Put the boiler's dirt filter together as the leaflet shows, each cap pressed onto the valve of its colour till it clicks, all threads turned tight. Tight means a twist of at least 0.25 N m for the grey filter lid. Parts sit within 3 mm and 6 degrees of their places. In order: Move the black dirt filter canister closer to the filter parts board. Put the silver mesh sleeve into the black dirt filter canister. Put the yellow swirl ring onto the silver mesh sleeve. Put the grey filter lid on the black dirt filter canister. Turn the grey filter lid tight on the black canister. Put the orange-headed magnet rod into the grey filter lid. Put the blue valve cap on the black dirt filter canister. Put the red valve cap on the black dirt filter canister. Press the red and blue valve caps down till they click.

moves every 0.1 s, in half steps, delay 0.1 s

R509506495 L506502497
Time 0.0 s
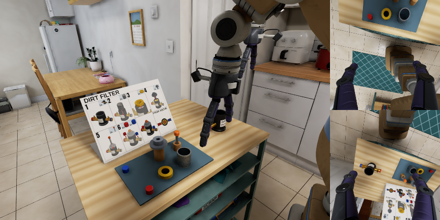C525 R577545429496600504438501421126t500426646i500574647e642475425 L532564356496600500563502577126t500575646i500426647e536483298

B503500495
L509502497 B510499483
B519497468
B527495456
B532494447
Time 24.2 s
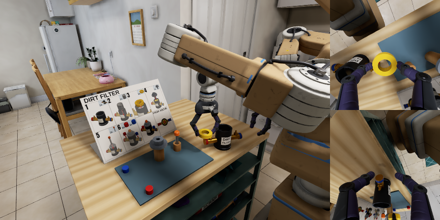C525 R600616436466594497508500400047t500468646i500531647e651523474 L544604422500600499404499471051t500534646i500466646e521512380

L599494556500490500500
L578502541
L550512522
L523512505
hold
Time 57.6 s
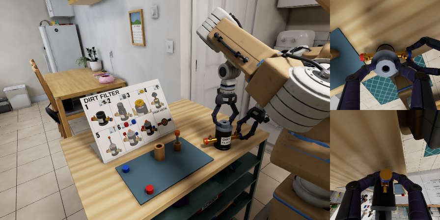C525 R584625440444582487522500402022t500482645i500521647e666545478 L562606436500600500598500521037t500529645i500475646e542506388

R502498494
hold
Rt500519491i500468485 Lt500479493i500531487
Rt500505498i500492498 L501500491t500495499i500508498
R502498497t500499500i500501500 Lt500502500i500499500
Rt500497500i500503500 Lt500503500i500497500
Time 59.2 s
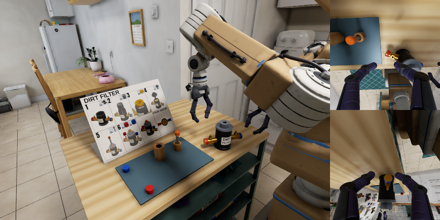C525 R600621446443581487521500402047t500468646i500532647e686541479 L533597432509599490577500564040t500529646i500473647e528505381

L398522459493478496500
L427528463
L464528470496498500500
R502502497 L493524474
hold
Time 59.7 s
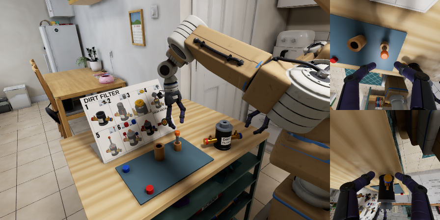C525 R600621446444582487521500402047t500468646i500532647e686541479 L509600428514598488563500578041t500529646i500471647e521511379

hold
L513512473
hold
hold
R500502493 L516514472
hold
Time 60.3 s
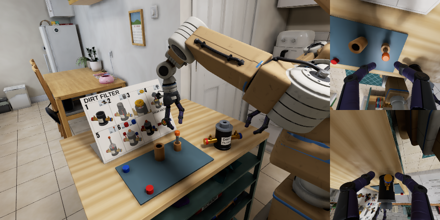C525 R600621446444582487521500402047t500468646i500532647e686541479 L508601429514598488563501578041t500529646i500471647e521511379

hold
hold
L516532472t500496500i500505500
L518552471497500498500e517570537
L517560470t500496500i500505500e519580538
L515556469t500496500i500505500
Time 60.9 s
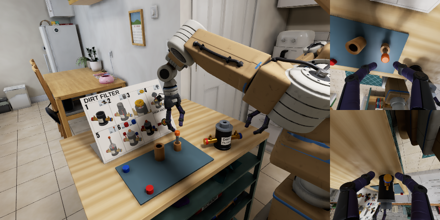C525 R600621446444582487521500402047t500468646i500532647e686541479 L509605428514598488563501577035t500526646i500474647e520514380

L514540471t500496500i500505500
L514520471497500498500t500496500i500505500
Lt500496500i500505500
Lt500496500i500505500
Lt500496500i500505500
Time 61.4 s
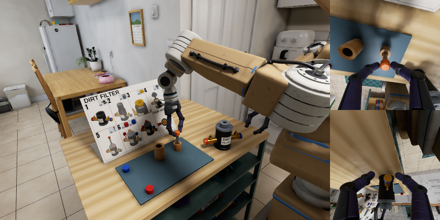C525 R600621446444582487521500402047t500468646i500532647e686541479 L509611428514598489563500578023t500520646i500481647e519519380

Lt500495498i500509497
Lt500490496i500517493
Lt500484493i500524488
L518510469i500523489
L517492470495492497500t500484493i500524489
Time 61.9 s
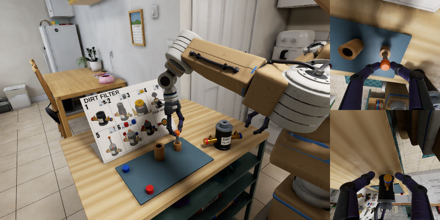C525 R600621446444582487521500402047t500468646i500532647e686541479 L509611429514598489563500578018t500518645i500484646e519519380

L517470470495482497500t500484494
L518440471494470498500
L527420472494460498500
L562420478494454498500
L596440480494452498500e529480514
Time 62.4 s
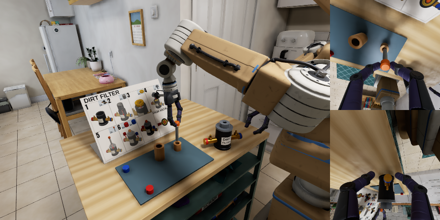C525 R600621446444582487521500402047t500468646i500532647e686541479 L510593430515599493542500591018t500518646i500484646e519509376

L620456487494450498500e531480515
L628466489494450498500e536482518
L631474491495452497500e543492532
L633476497497458498500e552496538
L631480498497474498500e565494546
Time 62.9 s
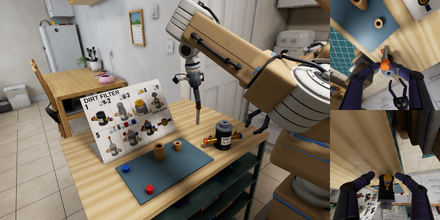C525 R600621446444582487521500402047t500468646i500532647e686541479 L539580433516599501497499600018t500518646i500484646e522500373

L621484499
L591498499
L562510497
L529512492
hold
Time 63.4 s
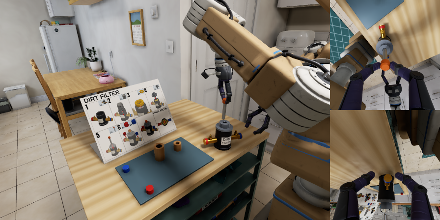C525 R600621446444582487521500402047t500468646i500532647e686541479 L563578435516599502490500599018t500518646i500484646e531498379

hold
hold
hold
hold
L501502491
hold
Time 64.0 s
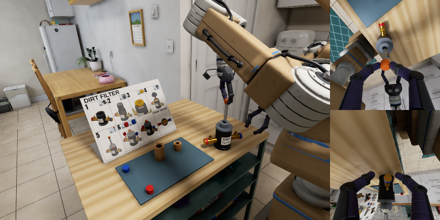C525 R600621446444582487521500402047t500468646i500532647e686541479 L563578435517599502490500599018t500518646i500484646e531499379

L501502491
hold
L502504489
hold
L503510488
L501518487
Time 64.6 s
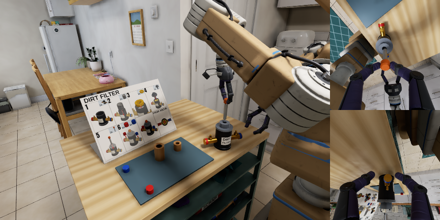C525 R600621446444582487521500402047t500468646i500532647e686541479 L563578435517599502490500599018t500518646i500484646e531499379

L501524487
L501528487
L503532488
L502540489
L501550491
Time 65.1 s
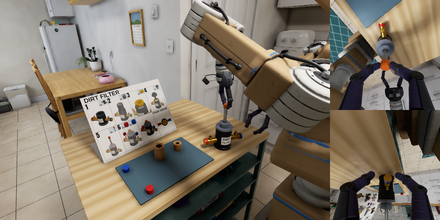C525 R600621446444582487521500402047t500468646i500532647e686541479 L562585435517599502490500599018t500518646i500484646e529503380

L501564491
L504564490
L502550489
L502536489
L501528491
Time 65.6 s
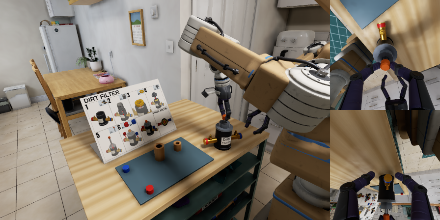C525 R600621446444582487521500402047t500468646i500532647e686541479 L562598435517599501490500599018t500518646i500484646e527511383

L503518492
L503510492
hold
hold
L501500491t500488495i500518493
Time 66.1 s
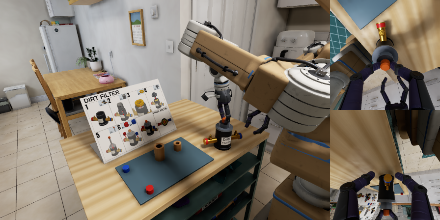C525 R600621446444582487521500402047t500468646i500532647e686541479 L563600435517599502490500599018t500518646i500484646e527512384

Lt500496499i500506498
Lt500501500i500499500
L499500490t500503500i500497500
L484498485500494500500t500505500i500496500
L461498480500488500500t500511500i500488500
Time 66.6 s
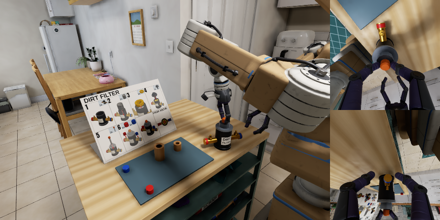C525 R600621446444582487521500402047t500468646i500532647e686541479 L561600434517599502488500599025t500522646i500480647e526512383

L428502471500480500500t500508500i500490500
L399506464499472502500t500504500
L384510459497468501500i500498500
L380512457498468499500
L380514454500468500500
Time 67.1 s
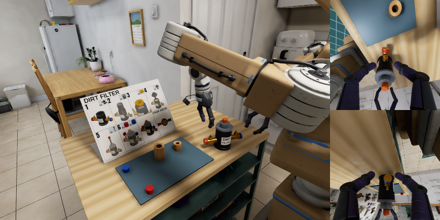C525 R600621446444582487521500402047t500468646i500532647e686541479 L535601427516598506465500594042t500529646i500471647e509513369

L384516452499468502500
L384518452499466502500e475520472
L386520451498468499500e483520482
L387522450497468501500
L387524447499468502500
